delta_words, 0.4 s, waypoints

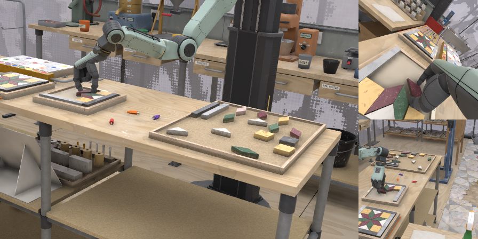R -331 493 1839, 7 100 -3, -89 8 44, 24, tips 20 26 149, 20 86 151, 8 52 81, -13 49 72. Base. Camera 535, 2 31 95, 100 -8 0

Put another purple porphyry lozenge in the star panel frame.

R right 2 up 6 near 1 tipnear 4 tipright 9 close 1t499500500i500499499m500500506r500499507 B500500500
